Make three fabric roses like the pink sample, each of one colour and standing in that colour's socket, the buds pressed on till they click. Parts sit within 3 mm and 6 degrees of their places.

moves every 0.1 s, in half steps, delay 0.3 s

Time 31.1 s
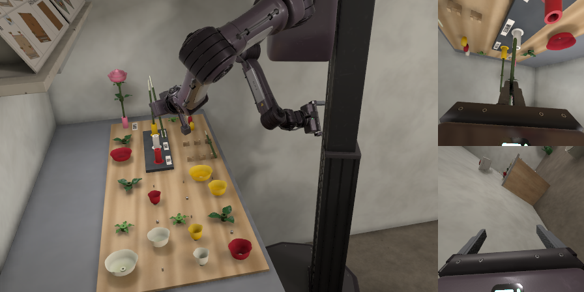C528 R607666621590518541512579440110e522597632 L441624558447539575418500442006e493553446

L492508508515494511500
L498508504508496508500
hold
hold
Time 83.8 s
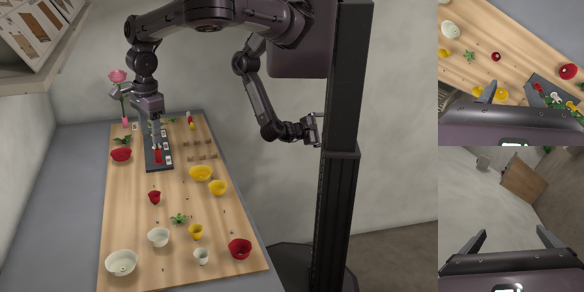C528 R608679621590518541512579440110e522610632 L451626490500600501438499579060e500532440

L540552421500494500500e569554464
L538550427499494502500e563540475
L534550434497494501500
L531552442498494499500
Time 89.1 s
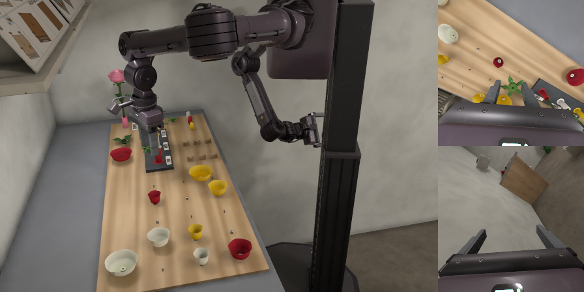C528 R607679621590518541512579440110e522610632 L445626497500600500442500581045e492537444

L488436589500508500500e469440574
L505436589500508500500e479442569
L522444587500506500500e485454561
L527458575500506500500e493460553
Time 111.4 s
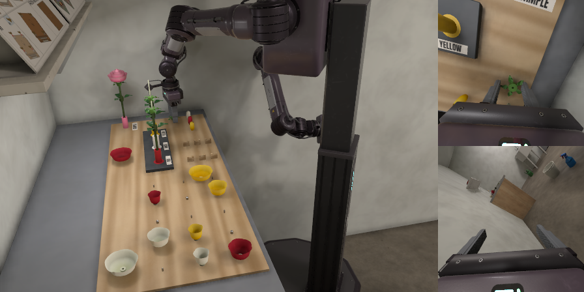C528 R624679617597518518497579439110e544610648 L447660621500600500464500593045e470555558

L485408454500494500500
L485406454500494500500
L487406453498494499500
L487406453499494497500
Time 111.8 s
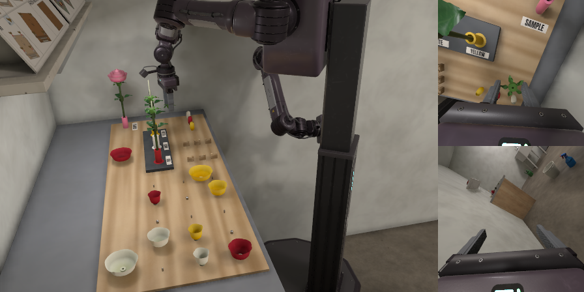C528 R624679617597518518497579439110e544610648 L443639611499600501460499592045e463542546

L485406453501494498500e497444455
L484408450500494500500e506434455
L483412447500494500500e515428461
L483422447498494499500e516440461
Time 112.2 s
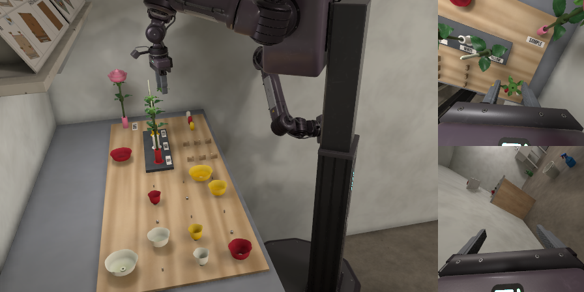C528 R624679617597518518497579439110e544610648 L440618601500600501456499590045e461529534

L485434448498496499500
L485462453500496500500
L485488459500496500500
L490512472
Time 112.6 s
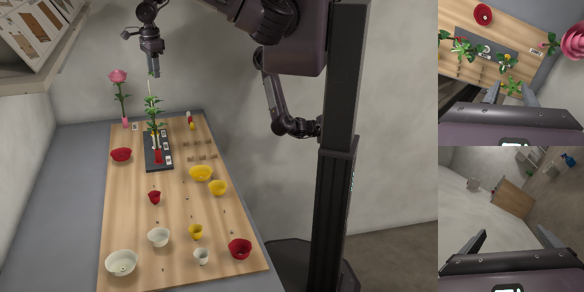C528 R625679616597518518497579439110e544610648 L437604591500600500453500588045e464516524

L498520488
L503514497
L503504499
hold
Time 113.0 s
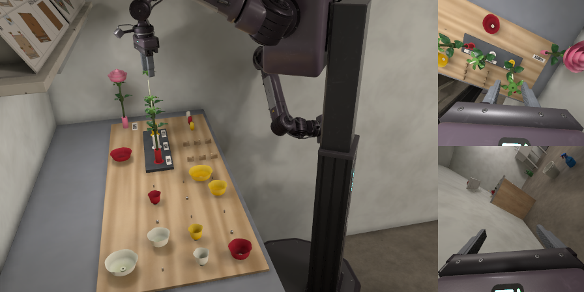C528 R624679616597518518497579439110e544610648 L434605585500600500451500587045e463517519

hold
hold
L498502499
L496504498
L497506497
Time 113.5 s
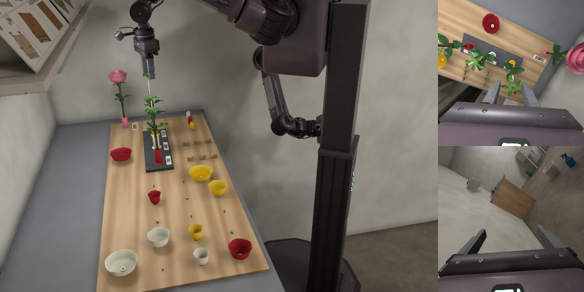C528 R624679616597518518497579439110e544610648 L434605585500600500451500587045e463517518

L501508498
L503510499
L503510499
L503510499
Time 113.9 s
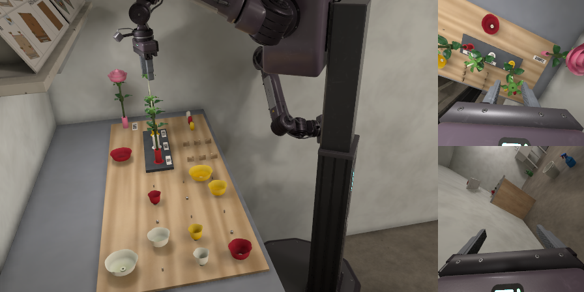C528 R624679617597518518497579439110e544610648 L433607585500600500451500587045e463518519

L503510499
L503510499
L503510499
L503510497
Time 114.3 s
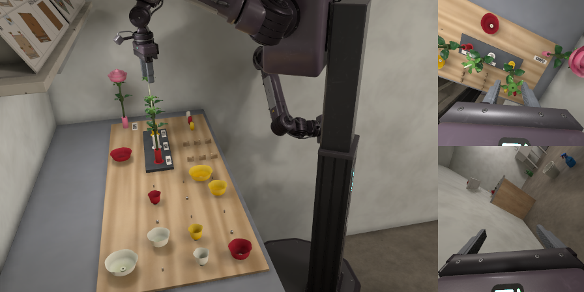C528 R624679617597518518497579439110e544610648 L433609585500600500451500587045e462519519

L503510497
L503510499
L503510499
L501510498
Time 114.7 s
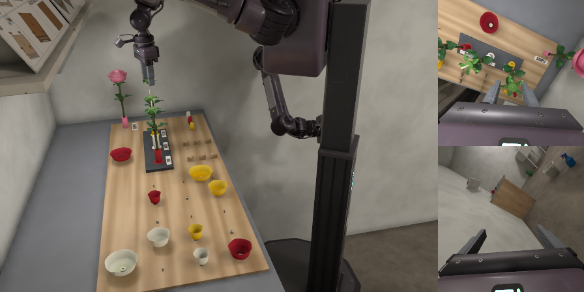C528 R624679617597518518497579439110e544610648 L433612585500600500451500587045e462521519

L501510498
L503510499
L503510499
L503510499
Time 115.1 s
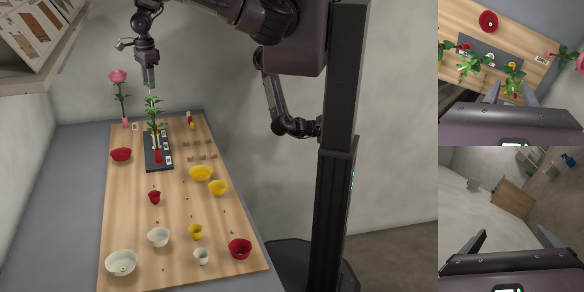C528 R624679617597518518497579439110e544610648 L433614585500600500451500587045e461522519

L503508499
L503504499
hold
hold
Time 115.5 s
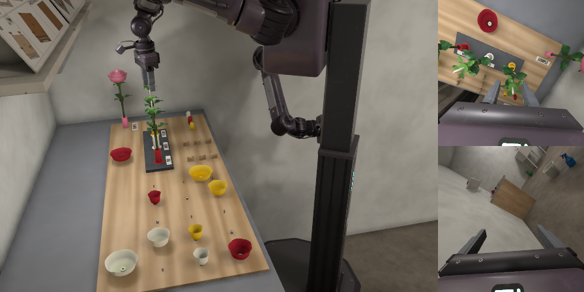C528 R624679617597518518497579439110e544610648 L433617585500600500451500587045e461523519

L503498499500498500510
L503498499500498500508
L503498499500500500500
hold
hold
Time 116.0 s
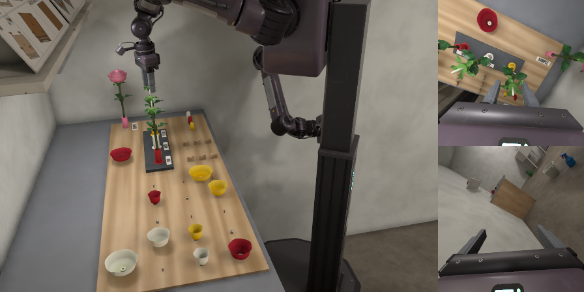C528 R624679617597518518497579439110e544610648 L433617585500600500450500587045e460523519

hold
hold
L503488499
L503476499
L503470499e507482503
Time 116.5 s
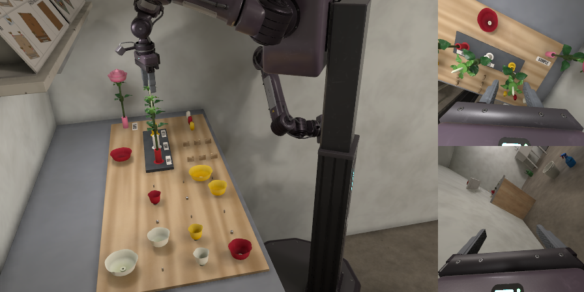C528 R624679617597518518497579439110e544610648 L434617585500600500451500587053e460523519

L503466499500500500475
L503454499
L503446499
L501448498
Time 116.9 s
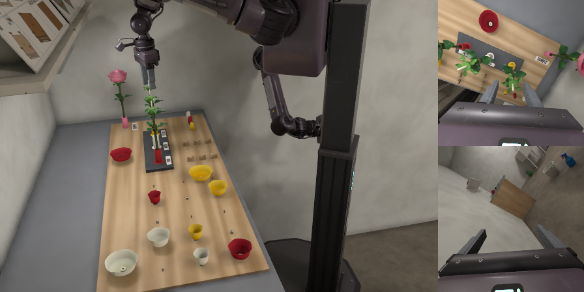C528 R624679616597518518497579439110e544610648 L433611585500600500451500587053e462520519

L501458498e513474505
L503476499e510480507
hold
hold
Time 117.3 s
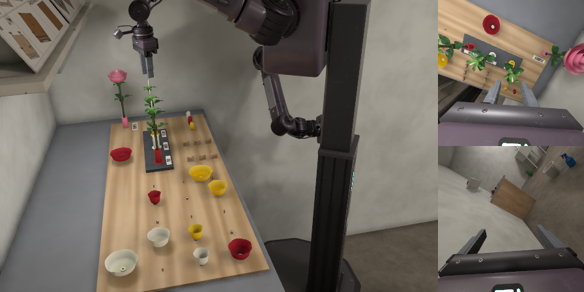C528 R624679617597518518497579439110e544610648 L433601585500600500451500587028e464514519

hold
hold
L503498499
hold
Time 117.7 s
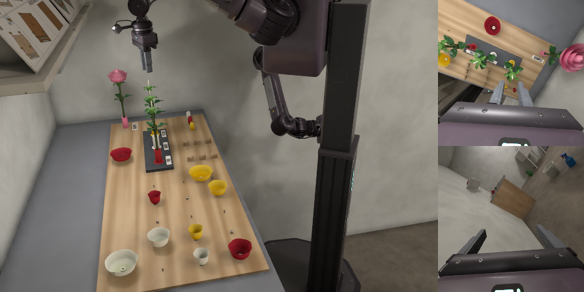C528 R624679617597518518497579439110e544610648 L433600585500600500451500587028e465513519

hold
B500501505
B500504519
B500508536
B500511549
B500512554
B500510549
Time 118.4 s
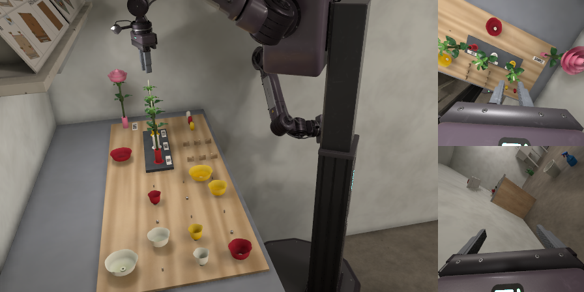C528 R621679619596518523500579439110e538610645 L432600577500600499446500584028e467513512

B500507535
B500503516
hold
hold
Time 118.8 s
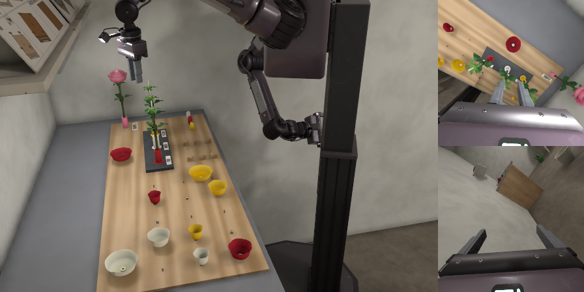C528 R610679620592517536508579440110e525610635 L429600552500600500435500576028e473513493

hold
hold
hold
hold
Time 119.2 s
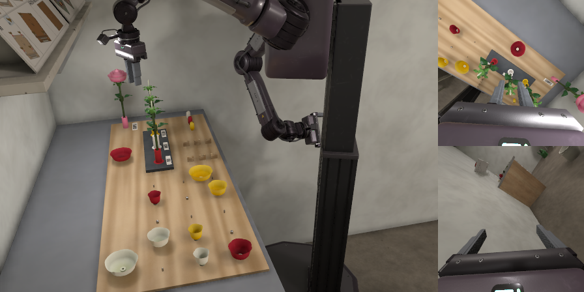C528 R610679621591518537509579439110e524610635 L429600552500600500434500575028e473513493

hold
hold
L516500498
L532504492
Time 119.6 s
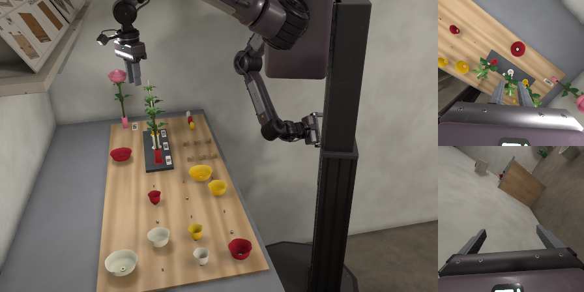C528 R610679621591518537509579440110e524610635 L429600551500600500434500575028e473513493

L553520483
L568536479
L579548477
L583556474
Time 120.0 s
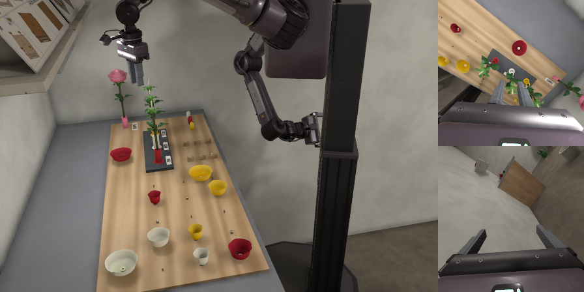C528 R610679621591518537509579439110e524610635 L435602550500600500434500575028e474514488

L581560469e501524461
L576560465e503522462
L573560457e504526460
L566560448e508530456
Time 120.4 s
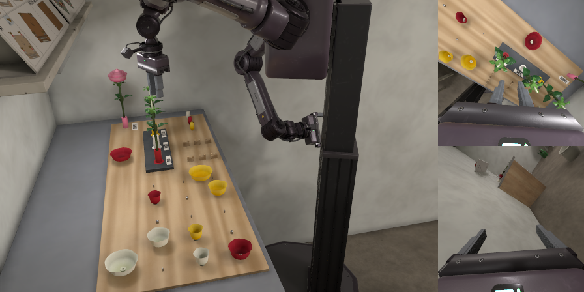C528 R610679621591518537509579439110e524610635 L450612545500600500434500575028e474519478

L557560437
L552560433
L546560428e523558431
L540560426e532576425
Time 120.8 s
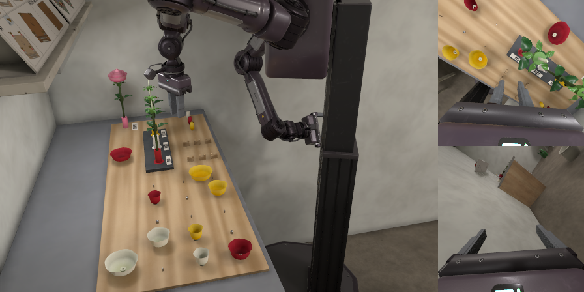C528 R610679621591518537509579439110e524610635 L465626535500600500434500575028e476525468

L535558428e541570428
L532554435e546560437
L524546454e536546457
L517536470e524532473
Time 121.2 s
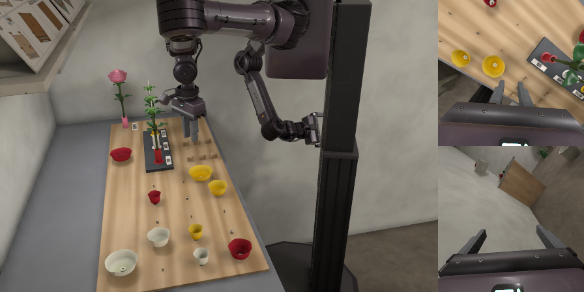C528 R610679621591518537509579440110e524610635 L475641517500600500434500575028e484539452

L508520486
hold
hold
hold
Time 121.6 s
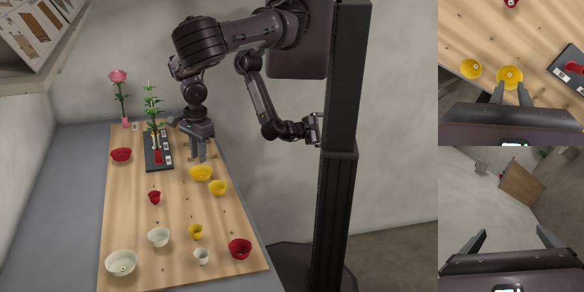C528 R610679620591518537509579440110e524610635 L479649510500600500434500575028e490547445

hold
hold
L503498503
hold
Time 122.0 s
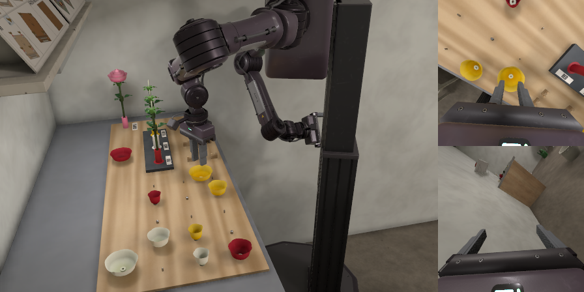C528 R610679621591518537509579440110e524610635 L479649510500600500434500575028e490547445

hold
hold
L502514501
L502530501
L504536502e494526504
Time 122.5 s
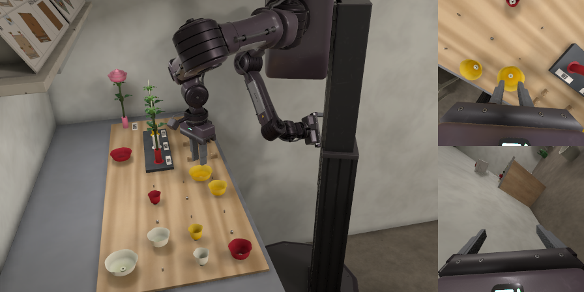C528 R610679621591518537509579440110e524610635 L479649510500600500434500575028e490547445

L504532502e496524505
L502528501e494516508
L502524501499500502513e494514504
L504514500e497510501
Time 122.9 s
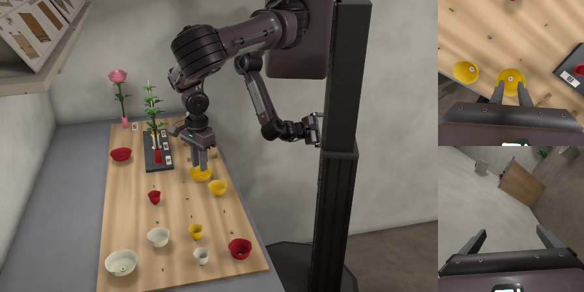C528 R610679621591518537509579440110e524610635 L479657510500600500434500575028e488551446

Le497500501
hold
hold
hold
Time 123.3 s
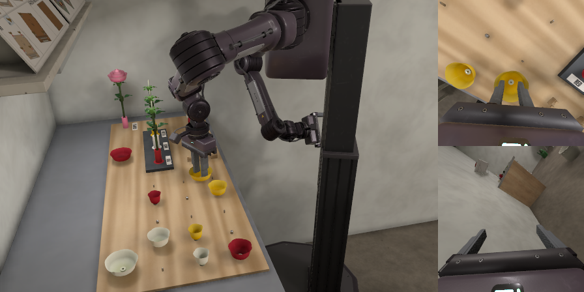C528 R610679621591518537509579440110e524610635 L479660510500600500434500575034e488553447

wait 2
L501486503
L501470509
L498458530
L493450551
